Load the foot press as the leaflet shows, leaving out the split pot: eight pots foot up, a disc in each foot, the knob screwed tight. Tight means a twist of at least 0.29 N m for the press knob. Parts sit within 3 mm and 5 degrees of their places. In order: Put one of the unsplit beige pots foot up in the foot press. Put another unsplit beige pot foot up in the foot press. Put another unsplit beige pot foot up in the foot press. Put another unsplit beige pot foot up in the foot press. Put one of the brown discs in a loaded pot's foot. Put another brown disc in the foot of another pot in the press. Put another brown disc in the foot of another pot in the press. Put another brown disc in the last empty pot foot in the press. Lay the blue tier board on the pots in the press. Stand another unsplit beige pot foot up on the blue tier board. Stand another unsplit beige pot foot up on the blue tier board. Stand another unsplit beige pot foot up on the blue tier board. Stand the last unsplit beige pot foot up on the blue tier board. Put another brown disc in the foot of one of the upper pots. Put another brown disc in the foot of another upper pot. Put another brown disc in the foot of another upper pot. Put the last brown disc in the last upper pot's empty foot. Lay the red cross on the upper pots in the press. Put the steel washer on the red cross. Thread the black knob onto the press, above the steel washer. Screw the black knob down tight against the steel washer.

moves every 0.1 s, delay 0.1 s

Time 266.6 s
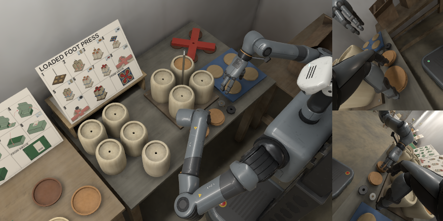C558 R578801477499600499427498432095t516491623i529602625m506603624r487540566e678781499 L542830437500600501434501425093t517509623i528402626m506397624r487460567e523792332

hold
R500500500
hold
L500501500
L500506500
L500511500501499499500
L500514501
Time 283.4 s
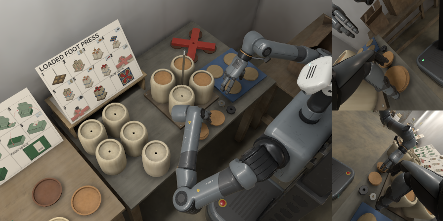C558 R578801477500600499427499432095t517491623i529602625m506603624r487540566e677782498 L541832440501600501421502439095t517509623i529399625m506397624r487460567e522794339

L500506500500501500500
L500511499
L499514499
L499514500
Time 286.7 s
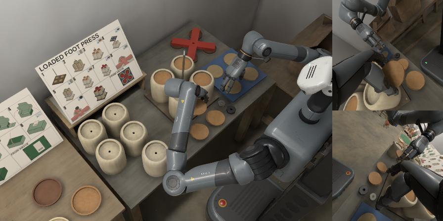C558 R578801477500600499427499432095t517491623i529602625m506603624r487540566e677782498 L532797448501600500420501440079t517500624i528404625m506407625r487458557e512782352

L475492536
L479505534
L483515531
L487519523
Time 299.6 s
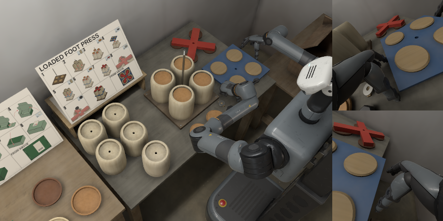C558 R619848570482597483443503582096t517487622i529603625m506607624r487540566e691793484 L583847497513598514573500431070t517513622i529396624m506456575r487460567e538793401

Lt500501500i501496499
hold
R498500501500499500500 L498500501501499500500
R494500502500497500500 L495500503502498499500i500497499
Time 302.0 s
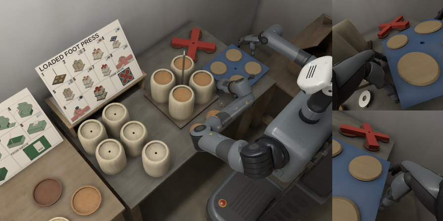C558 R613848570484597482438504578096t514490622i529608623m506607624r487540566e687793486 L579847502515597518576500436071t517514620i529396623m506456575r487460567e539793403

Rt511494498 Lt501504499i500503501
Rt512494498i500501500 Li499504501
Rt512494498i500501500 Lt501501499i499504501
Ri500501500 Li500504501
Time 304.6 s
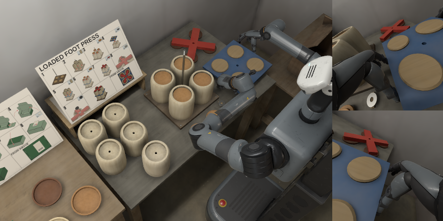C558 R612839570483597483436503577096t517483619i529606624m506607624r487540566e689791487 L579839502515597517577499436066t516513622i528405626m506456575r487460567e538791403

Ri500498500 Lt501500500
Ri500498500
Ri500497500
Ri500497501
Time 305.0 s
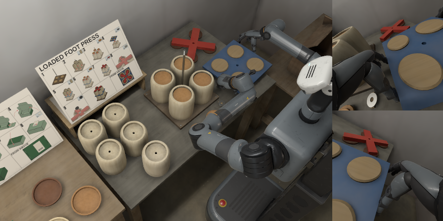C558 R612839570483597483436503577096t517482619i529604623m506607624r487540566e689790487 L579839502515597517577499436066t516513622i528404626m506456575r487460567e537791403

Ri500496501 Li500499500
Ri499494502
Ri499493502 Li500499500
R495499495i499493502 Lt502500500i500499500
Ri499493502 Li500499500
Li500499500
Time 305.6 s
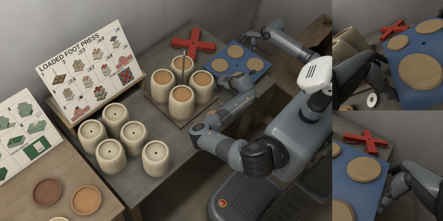C558 R612839570483597483436503577096t517482618i528599625m506607624r487540566e689790487 L579839502515597516577499436066t516513622i528405626m506456575r487460567e537791403

Rt513500500
Ri500495501
Ri500496501 Lt502499500
Rt513499500
Ri500498500 Lt502498500i500498499
Ri500499500 Lt502498500
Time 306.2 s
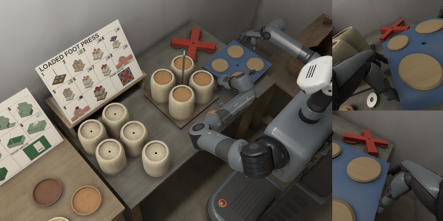C558 R612839570483597483436503577096t517481618i528596626m506607624r487540566e689790487 L579839502515597516577499436066t517513621i528405626m506456575r487460567e537791403

Ri500501500 Lt502497500
Ri500501500 Lt502497501i500498500
Lt502497501i500499500
Ri500501499
Rt512499500
hold
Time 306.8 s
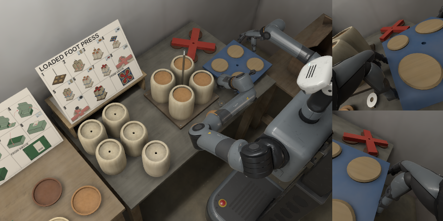C558 R612839570483597483436503577096t517482619i528597626m506607624r487540566e689790487 L579839502515597517576499436063t517509622i528404626m506456575r487460567e537791403

Rt512499500i500499501
Rt512499499 Li500501500
Ri500498501
R495498495i500500499
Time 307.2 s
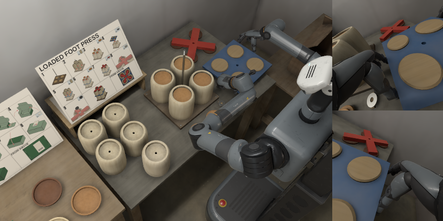C558 R612839570483597483436503577096t517483619i528598626m506607624r487540566e689790487 L579839502515597517577499436062t518508622i528404626m506456575r487460567e537791403

R495492495t512498500i500501499 L508488503e497494503
R495484495i500502499 L508480503e495492504
R495473495 L507469502e495490505
R494464494 L506459502502505500500i500501500e494487506
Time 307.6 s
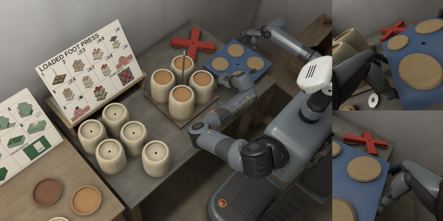C558 R613836570483597482436503577096t517483619i528598625m506607624r487540566e689790488 L579836502515597517577499436061t518508622i528405626m506456575r487460567e536789404

R494457494i500501500 L506452502e494484507
R494454494499503501500i500500501 L505450502t501500500e495483509
R493452494t512498499 L505448502
R493452493499503501500i500499500 L504448501501505500500
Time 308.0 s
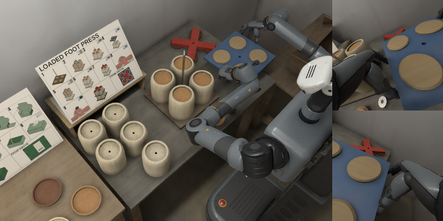C558 R612820570483597483436503577096t516483619i528599625m506607624r487540566e691784490 L578819502515597517576499435061t518508622i528406626m506456575r487460567e534784406

R492451493i500500499 L503448501501505501500i500501501e491470511
R491451492499502501500i500501499 L502448500e489464511
R490451491499502501500t513499500 L501448499501505500500e492471508
R489451491499503501500i500500501 L500449498501505500500i500499500e495477506
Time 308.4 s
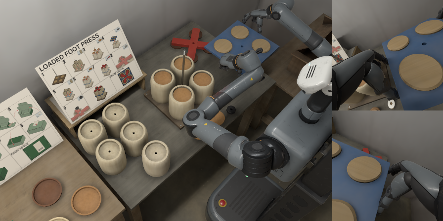C558 R611800569482597483437502578096t516483619i528598625m506607624r487540566e692778493 L576798502514598516576500435060t518508622i528407627m506456575r487460567e530773410

R488452490499503501500t514498499 L498449497i500498499
R486453488499503501500i500500499 L496450497501506501500i500497499
R484454487499503501500i500501499 L493452495t499500500i501496499
R480455485499503501500t515499500i500502499 L490453493i500495499
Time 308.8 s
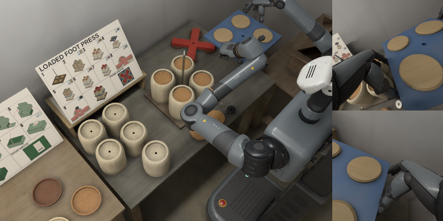C558 R608781567480596482438502578096t515483619i528599626m506607624r487540566e690771497 L573778500513598516575500434060t518508622i528407626m506456575r487460567e528765411

R475459482i500505498 L485456490e484472491
R470462480499502501500i501506497 L481461487e476459483
R464467477t515499500i501507497 L476467484i500497499e476467478
R461472475i501508497 L472472482t501500500i500497499e478480474
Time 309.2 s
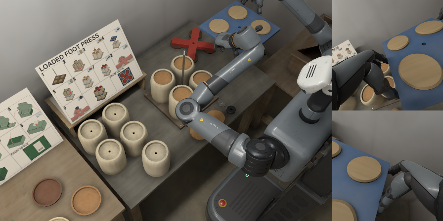C558 R599764562479596482439502579096t515483619i528600626m506607624r487540566e684764502 L564761495513598515575501434062t517508622i528404626m506456575r487460567e521753407

R459478473t516498499i501508496 L469478481e477482468
R457484472i501509496 L468483480e479489467
R456488472 L467487479i500499500e482499468
R455491471i501508497 L466491479e484504469
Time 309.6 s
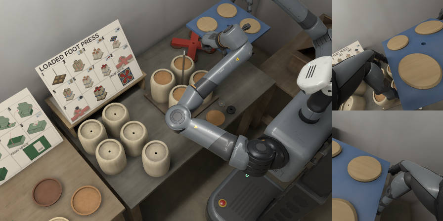C558 R584755553480596482439502579096t516485619i529603624m506607624r487540566e675760507 L548752486513598516575501433062t517508622i528402625m506456575r487460567e512745394

R454494471t516497499 L466494479i500501500
R455496471i501506497 L466496479i500501500
R455498471 L466499479i500501500
R455499471i500502499 L465500479t501500500i500501500
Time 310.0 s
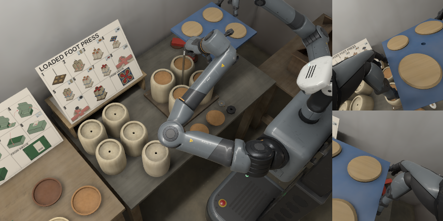C558 R567753543480596481438502579096t516484619i529609622m506607624r487540566e663759510 L531750476514598516575500433062t517508622i528403625m506456575r487460567e506748380

R455501471 L466501479i500502500
R455503471i500502499 L466503480i500502501
R458506472 L469506481i500502501
R462508474i500502499 L473509483t501500500i500502501e499505470
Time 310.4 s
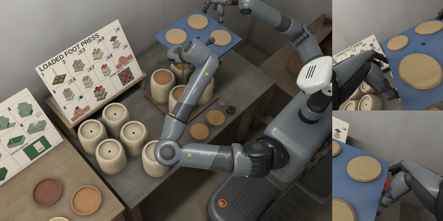C558 R549755533480596482438502578096t516483619i529608623m506607624r487540566e650759510 L514752466514598516575500433062t517508622i528404626m506456575r487460567e504751365

R471508479i500502499 L482508488
R480507484 L490506494
R488503490 L498503499
R493500493 L504501502i500499499
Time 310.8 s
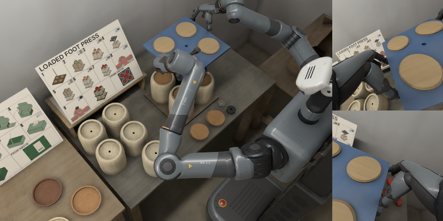C558 R538759526480596482438502578096t516482619i529606623m506607624r487540566e641760509 L502756459514598516574500433061t518508622i528406626m506456575r487460567e504753355

R495498494i500502499 Li500498499
hold
L507498502i500498500
hold
hold
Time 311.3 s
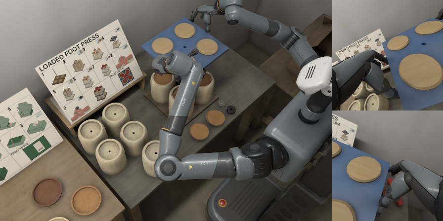C558 R537759525480596482438502578096t516482619i529606623m506607624r487540566e641761509 L501757459514598515574500433061t518508622i528404626m506456575r487460567e504753354

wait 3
Li500498499
Ri500503499
hold
hold
Li500499500
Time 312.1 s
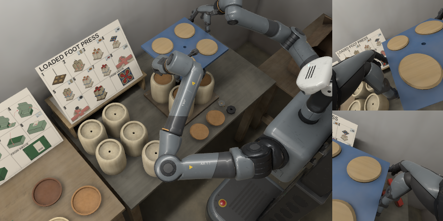C558 R537759525480596482438502578096t516483619i529607623m506607624r487540566e641761509 L501757459514598515574500433062t518508622i528403625m506456575r487460567e504753354

hold
Li500501500
hold
Ri500501500 Li500501500
Ri500499500
Li500502501
hold
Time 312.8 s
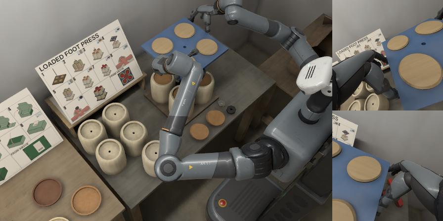C558 R537759525480596482438502578096t517483619i529607623m506607624r487540566e641761509 L501757459514598515574500433062t518508622i528404625m506456575r487460567e504753354

Li500502501
R497498494 L507499504
R498500494500503499500 L506502504502505499500i500501500
R498502494500504499500 L506505504502506499500t500500501
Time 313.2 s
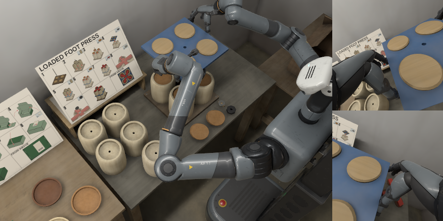C558 R537760525480596482438502578096t516483619i529606623m506607624r487540566e641761509 L501757459514598516574500433061t518508622i528405626m506456575r487460567e504753354

R497502493 L506504504t500499500i500499499
R497502494 L506503504t499502500i500498499
R497502495i500499500 L507502504t499503500
R497502494 L508502503
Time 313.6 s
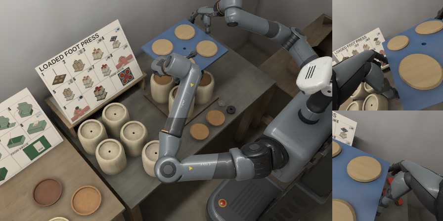C558 R537762525481597483439502579096t517483619i529606623m506607624r487540566e641761509 L501760459515598516573500432062t517509622i528405626m506456575r487460567e504755353

R496502494i500498500 L508502503t500503499
R496501494 L507501503
R496500494i500497501 L507500503t501502499i500501501
Ri500495502
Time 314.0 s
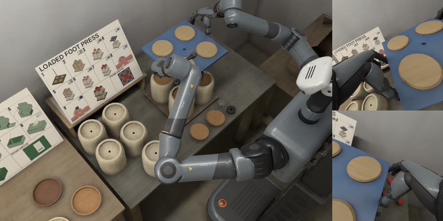C558 R537763525481597483439502579096t517483619i529605623m506607624r487540566e642762509 L501761459515598516574500432066t516512622i528404625m506456575r487460567e504755353

Rt515499500i499493502 Li500502501
Ri499493502 Lt501499500i500501500
Ri499493502
Rt515500500i499494502 Lt501498500i500498499
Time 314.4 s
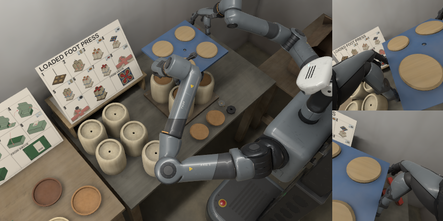C558 R537763525481597483439502579096t517482619i528599625m506607624r487540566e642762509 L501761459515598516574500432065t517513621i528406626m506456575r487460567e504756353

Lt501497501
Ri500496501 Lt501496501i500497499
Ri500496501 Lt501496501
Ri500497500
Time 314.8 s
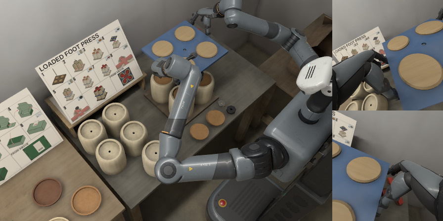C558 R537763525481597483439502579096t517481618i528596626m506607624r487540566e642762509 L501761459515598516573500432063t517509622i528404626m506456575r487460567e504756353

Ri500498500 Li500499500
Rt514500500
Ri500501500 Li500501500
Rt514500500
Li500501500
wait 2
Li500502500
Li500502501
hold
Li500502501
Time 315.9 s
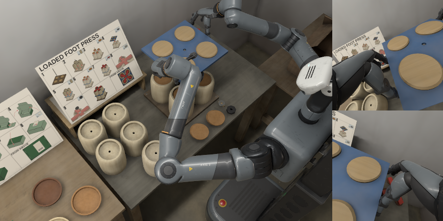C558 R537763525481597483439502579096t517482619i528597626m506607624r487540566e642762509 L501761459515598516574500432060t518507622i528405626m506456575r487460567e504756353

R497502495i500500499 L508502504i500501500
R497506495 L508506504
R496508495500502501500i500501500e501500500 L508508504502504501500i500499499
R496507495e500502499 L508508503i500498499
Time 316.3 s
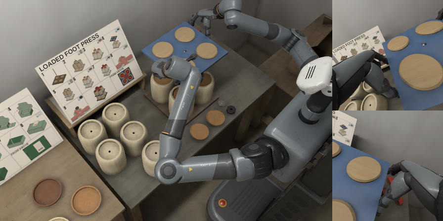C558 R538765525481597483439502579096t517482619i528597625m506607624r487540566e642763509 L501763459514598516574500432060t518507622i528406626m506456575r487460567e504756352

R496505494i500499501e499503499 L508507503i500498500
R496504494t513499500 L507505503
R496503494i500499500 L507503503
R496503494i500499500 L507502503
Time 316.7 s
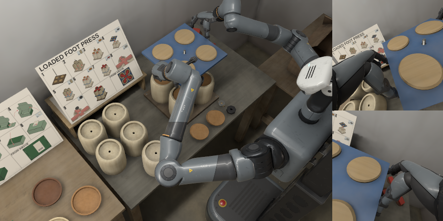C558 R537769525480597483439501579096t517482619i528597626m506607624r487540566e644764509 L501767459514598516574501432060t518507622i528405626m506456575r487460567e505758351

L508501503
R497499494i500501500
Li500498499
hold
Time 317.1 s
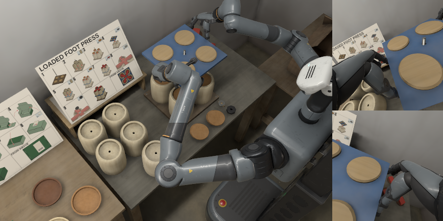C558 R537770525480597483439501579096t517482619i528597626m506607624r487540566e644765509 L501768459514598516574501432060t518507622i528405626m506456575r487460567e505758350

Ri500499500 Li500497499
Ri500500499
Ri500500499
Ri500499501 Li500499500
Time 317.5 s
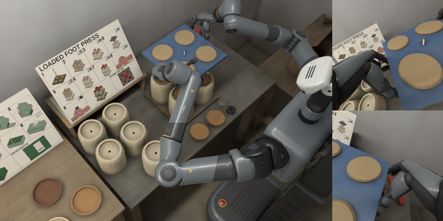C558 R537770525480597483439501579096t517482619i528597625m506607624r487540566e644765509 L501768459514598516574501432061t518507622i528404626m506456575r487460567e505758350

hold
Ri500498501 Li500501500
Ri500500499
Ri500502499
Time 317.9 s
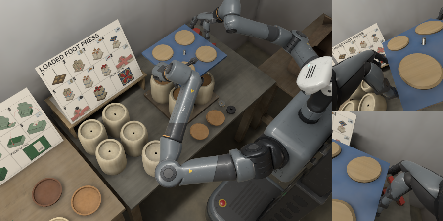C558 R537770525480597483439501579096t517482619i528597626m506607624r487540566e644765509 L501768459514598516574501432060t518507622i528404626m506456575r487460567e505758350

Ri500503499
Ri500503499
hold
Li500501500
Ri500501500
Li500502501
Rt512499500i500499500
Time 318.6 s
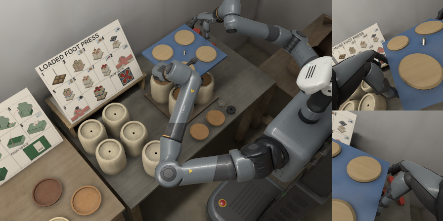C558 R537770525480597483439501579096t517483619i528599625m506607624r487540566e644765509 L501768459514598516574501432060t518507622i528405626m506456575r487460567e505758350

Ri500499500
hold
Rt513499500i500499501 Lt500503500
Lt499505500i500499500
R496503494i500498500 L507503503t499505499i500498499
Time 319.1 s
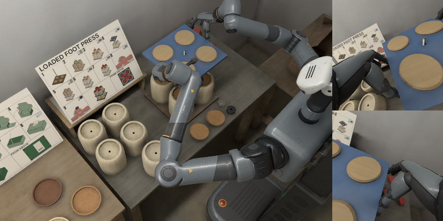C558 R537770525480597483439501579096t516483619i528598625m506607624r487540566e644765509 L501768459514598516574501432060t518508622i528406627m506456575r487460567e505758350

R496511494 L507511503i500497499
R496521494i500499500 L507521504t500501500
R496529494 L507530504i500497499
R497536494 L507537503
